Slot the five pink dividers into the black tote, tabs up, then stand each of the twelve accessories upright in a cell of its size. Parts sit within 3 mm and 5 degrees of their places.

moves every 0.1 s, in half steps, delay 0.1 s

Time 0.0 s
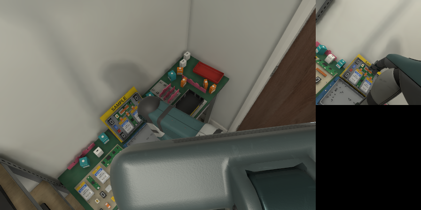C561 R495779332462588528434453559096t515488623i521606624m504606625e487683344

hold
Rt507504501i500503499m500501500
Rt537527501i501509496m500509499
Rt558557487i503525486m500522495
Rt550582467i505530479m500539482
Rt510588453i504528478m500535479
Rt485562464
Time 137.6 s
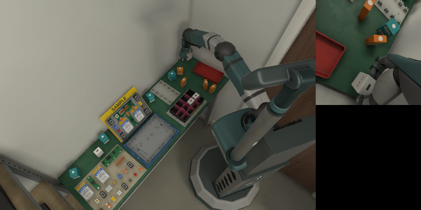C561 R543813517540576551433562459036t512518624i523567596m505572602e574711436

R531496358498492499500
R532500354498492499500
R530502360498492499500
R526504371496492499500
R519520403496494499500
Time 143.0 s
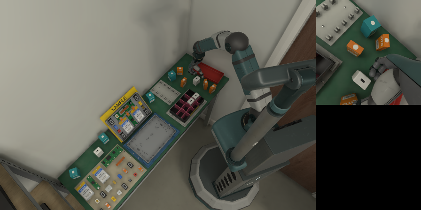C561 R554815475541580456445560558044t515509624i523566596m505571601e579693428

Rt500506500
Rt500506500
Rt501505500
Rt501505500
hold
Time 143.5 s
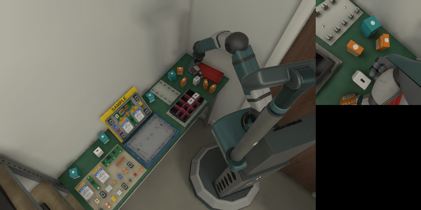C561 R554815475541580456445560558034t515519624i523566596m505571601e579693428

hold
hold
R499516497
R499530497
R499534497500498500500
R500530500
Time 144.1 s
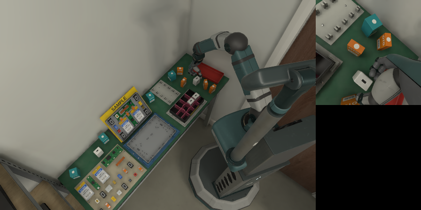C561 R554819475541580456445560558032t515521624i523566596m505571601e578696430

R503522499
R506514496
hold
hold
hold
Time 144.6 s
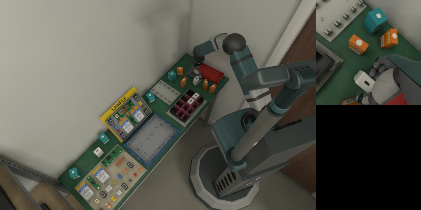C561 R555823474542580456445560558032t515521624i523566596m505571601e578697431

Rt500504500
Rt498504500
Rt499509498
Rt499509498
Rt501509498
Rt501509498
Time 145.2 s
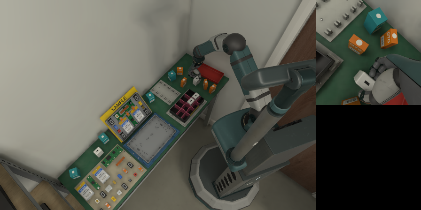C561 R555823474542580456445560558023t514530623i523566596m505571601e578697431

Rt501509497
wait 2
Rt501507498
hold
Rt502507498
R500498500
R500494500
R500492500
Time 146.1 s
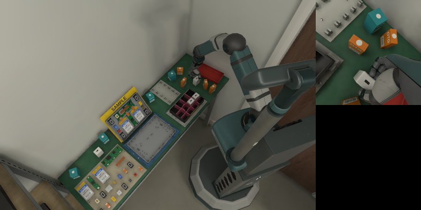C561 R555822474542580457445560558021t516533622i523566596m505572601e578697430

R501486498
R501476498t500506498
R498448495500502500500t499505498
R495424485t498505498
R482420455
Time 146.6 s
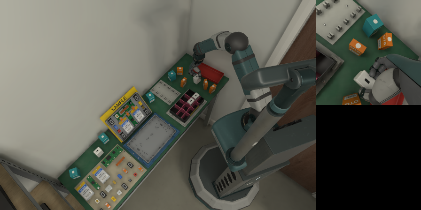C561 R554812473541580456445560558020t516534622i523566596m505573602e580690426

R468432421
R456458391
R449482374498498499500
R447496367498496499500
R447500367500494500500
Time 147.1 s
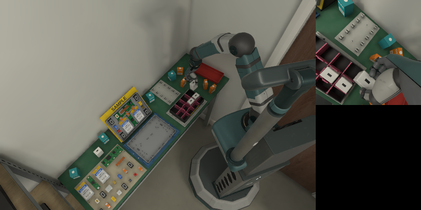C561 R543803445542580457444560557020t515534622i523566596m505573602e577677408

R450502372500494500500
R455504387498492499500
R468510421
R483516458500496500500
R493512485
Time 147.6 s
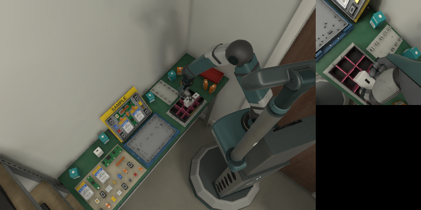C561 R534804421544580459441560554020t515534622i523566596m505573602e571674397

hold
hold
hold
R499502497507496509500
R498504495513492517500
R499510496510492514500
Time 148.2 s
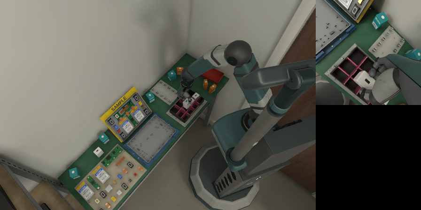C561 R533806420542583463438556555020t515534622i523566596m505573602e572673396

R501518498
R500522500500500500500
R499520502
R500518500
R500520500
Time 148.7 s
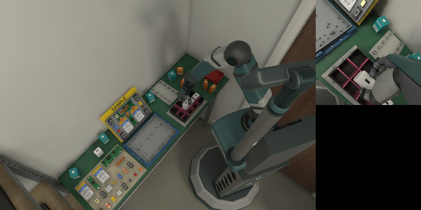C561 R533810420539586466434552555020t515534622i523566596m505573602e570675397

R500524500
R502530501
R502530501
R500526500
R500520500
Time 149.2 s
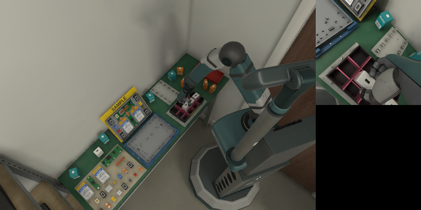C561 R533817420540585466434552555020t515534622i523566596m505573602e566679401

R500514500
R500510500
R500506500
hold
hold
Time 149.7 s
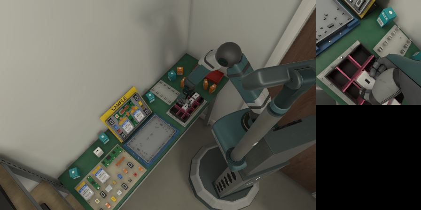C561 R533820420539586466434552555020t515534622i523566596m505573602e564681402

R500500500t503494501m500499500
Rt503493501
Rt503492501
Rt500493501m500501500
Rt499496500
